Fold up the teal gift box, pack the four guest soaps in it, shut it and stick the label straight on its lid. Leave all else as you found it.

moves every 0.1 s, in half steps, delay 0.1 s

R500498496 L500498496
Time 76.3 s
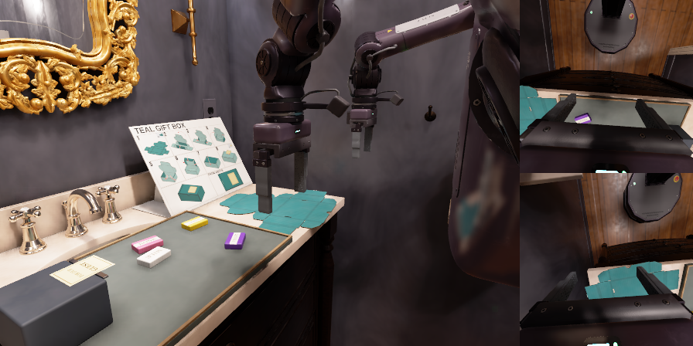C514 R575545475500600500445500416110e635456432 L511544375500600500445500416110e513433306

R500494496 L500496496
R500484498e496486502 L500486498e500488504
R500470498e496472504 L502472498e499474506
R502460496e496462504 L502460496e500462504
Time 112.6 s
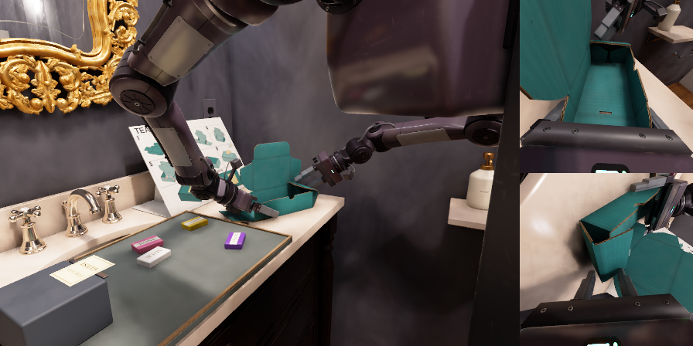C514 R531574498417554513445424466041e635519431 L505585472574550545552500415106e456494381

R477500488520504478500
R485506493530504460500
R488508497536504453497
R490512497538504453500
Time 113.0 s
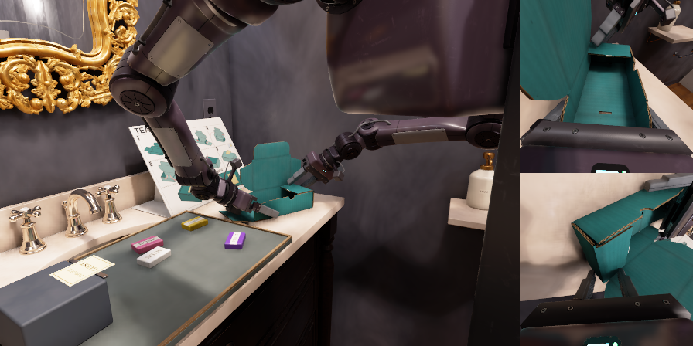C514 R527575496430566527430444456041e635521430 L504585472574550545552500415106e456494381

R492514499536504455490
R492516499534502457500e472498520
R490516497534500461509
R494520499531500467500
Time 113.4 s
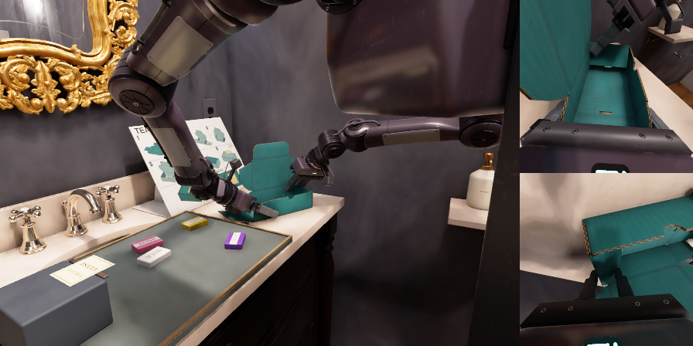C514 R526578496456575549416484448031e631521432 L504585472573551546553500415106e456494381

R508522501525500486500
R524520504520500504500
R524512504
R514504501504500502500
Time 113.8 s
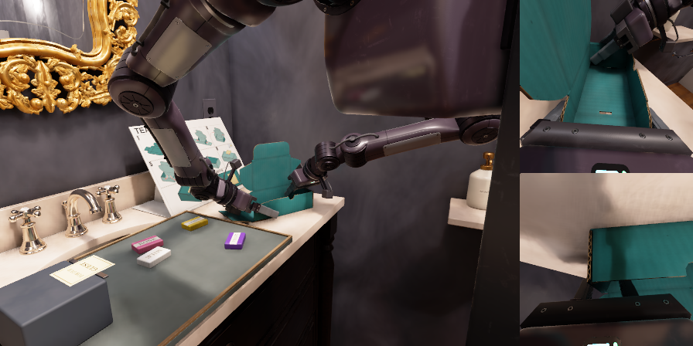C514 R527582497462569562415500447040e631519435 L504585472574550545552500414106e456494381

hold
hold
hold
hold
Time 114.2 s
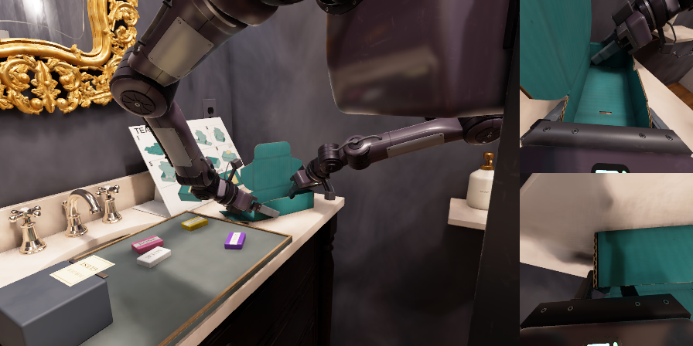C514 R528582497461568562415500447040e632519434 L505585472574550545552500414106e456494381

R502498498500500500466 L498500498500498502510
hold
hold
hold
hold
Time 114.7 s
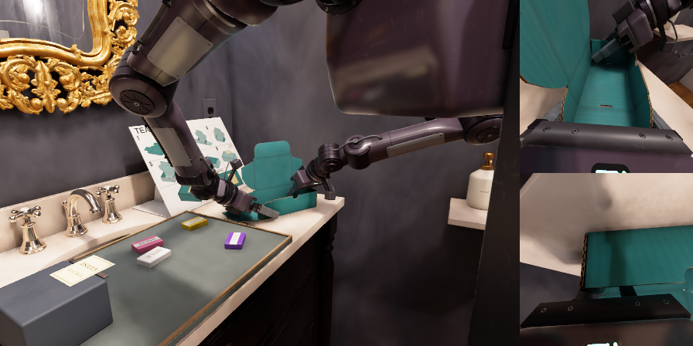C514 R529582498462568562415500447030e632519434 L504585472573551545552500415110e456494381

R493500491
hold
L504494498502502498500
hold
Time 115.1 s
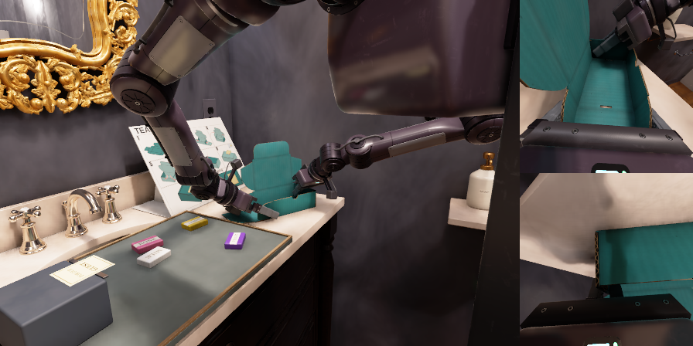C514 R530582499462568563415500448009e633518435 L504585472573551545553500415110e456494381

hold
R485510483
R485518483
R485524483
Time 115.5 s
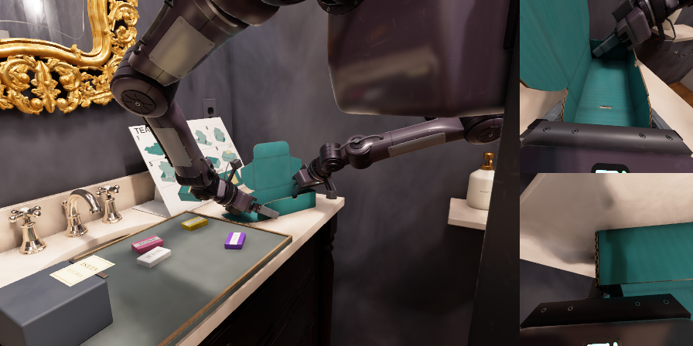C514 R530582499462568563415500448009e633518435 L504585472573551545552500415110e456494381

R485532483
R485536483
R485538483498498498507
hold
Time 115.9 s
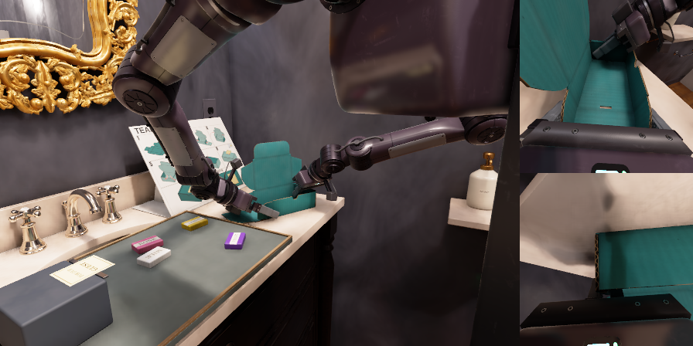C514 R530583499462567563415500448010e632519434 L504585472573551545552500415110e457495381

R485530483498498500500 L502498496
hold
R485530483
hold
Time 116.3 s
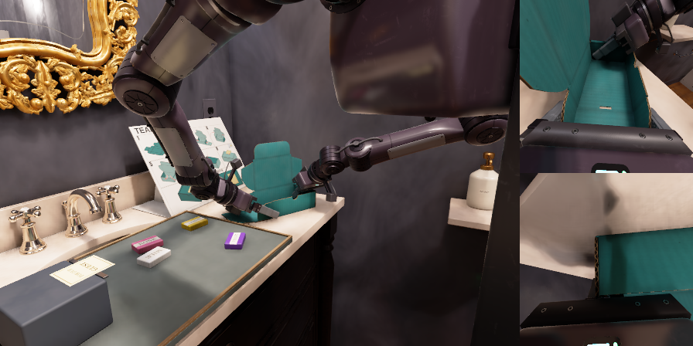C514 R530584499462568563415501448010e631519434 L504585472573551545552500415110e457495381

hold
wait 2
R484522482502498502540 L502498496500500500492
R484518482502498502540
R484514482502498502540
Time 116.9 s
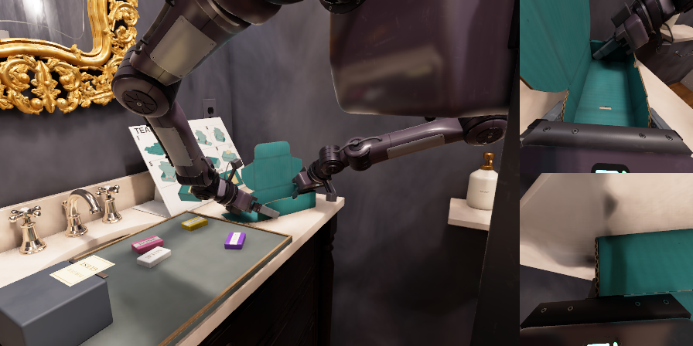C514 R530584499463569562415500448010e631519434 L504585472573551545553500415110e456494381

R484510482502498502540
R483506484502498502540
R491500487502500500540e496498504
R502472478500500500540e514490505
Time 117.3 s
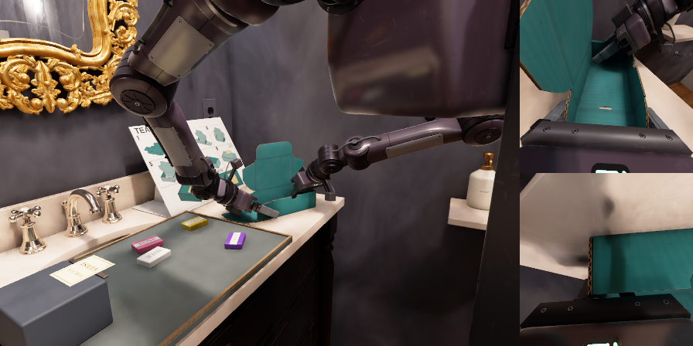C514 R528584497462570561415500447048e631519435 L504585472573551545553500415105e456494381

R515440469498498498540
R529424462503480488540
R539426463510460479533
R538444477521436470500
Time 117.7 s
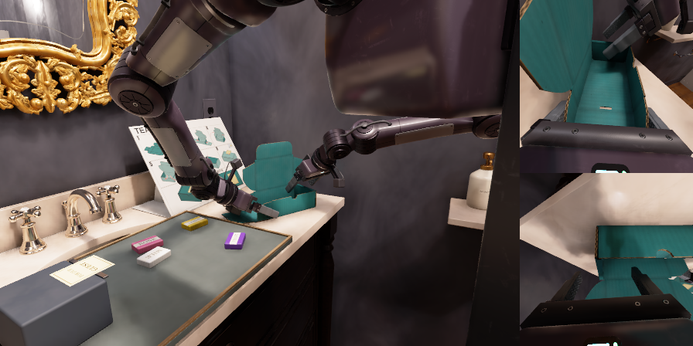C514 R533572491460572557422506438098e638515435 L505585472573551545552500415105e456494381

R531468493531416465500 L498498496500500500500
R528480503535408465500
R530484505535408465500
R528486503539408465500
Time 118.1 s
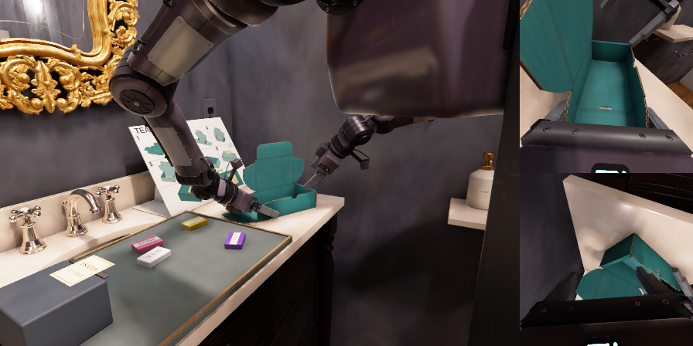C514 R541565490445572543486542410110e652499439 L505585472573551545552500415105e456494381

R526488504541408468500
R524492504545410472500
R522494506550410478500
R518500506554412485500
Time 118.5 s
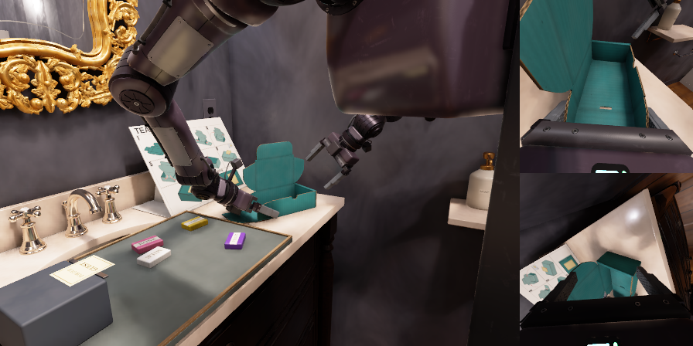C514 R546563492438573528545563436110e655492441 L505585472573551545552500415105e456494381

R511502507557414489500
R505504507561414495500
R503508506562414502500e487494515
R500512504562416508500
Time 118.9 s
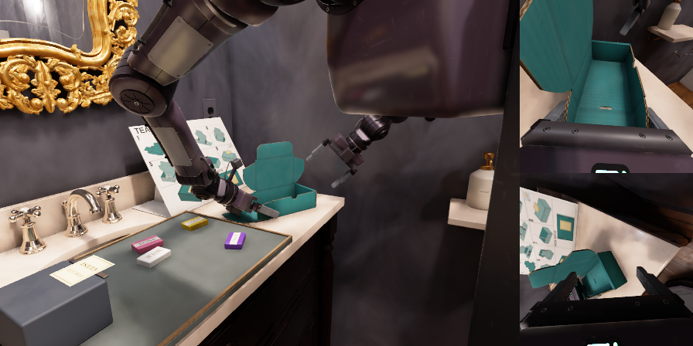C514 R549565494426566512567572517110e656488443 L505585472573551545552500415105e456494381

R498512504561416514500
R496516504562416520500
R494518503562416522500
R492520499560416521500
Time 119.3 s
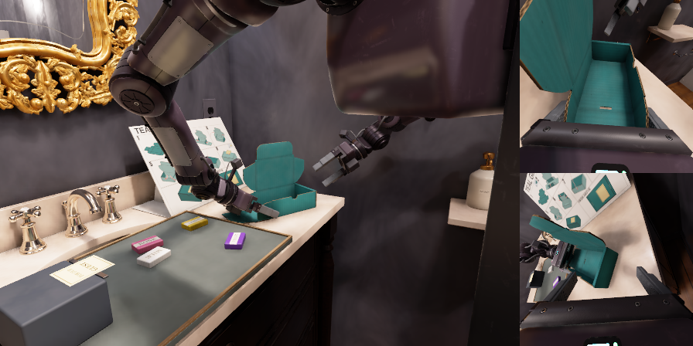C514 R548568496417556493533558574110e650489447 L505585472573551545552500415105e456494381

R492520499560418523500
R494524499562420524500
R492528495562426524500
R485534485545464518500
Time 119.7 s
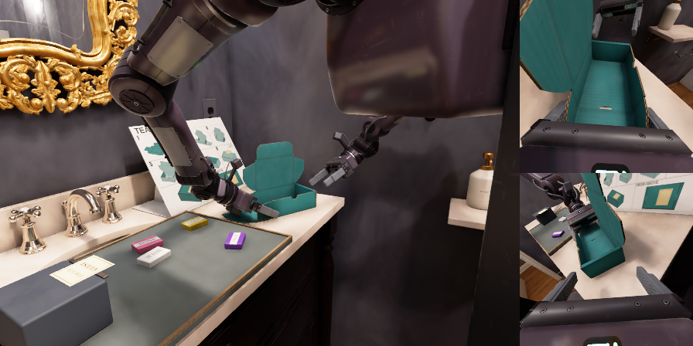C514 R547574496421551466471518594110e631489456 L505585472573551545552500415105e456494381

R474538472523502510500 L500498496
R465532463510512505500
R455520466
R461512482
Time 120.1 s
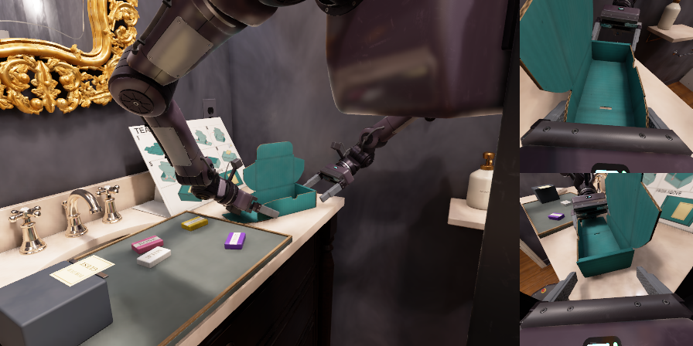C514 R540581491419550470466499594110e629493456 L505585472573551545552501415105e456494381

R474504500
R483500507500496500500
R484500501500490500500
R478500494500484500500 L500498496
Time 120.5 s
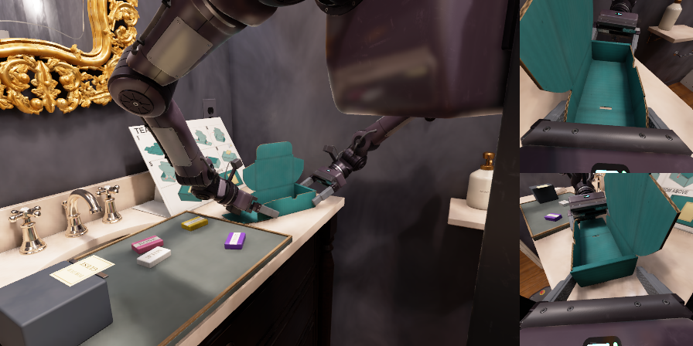C514 R535583491420550467462500593110e621495456 L504585472573551546553500415105e456494381

R473500484500478500500
R468508477500478500500
R470514473500482500500
R482510480
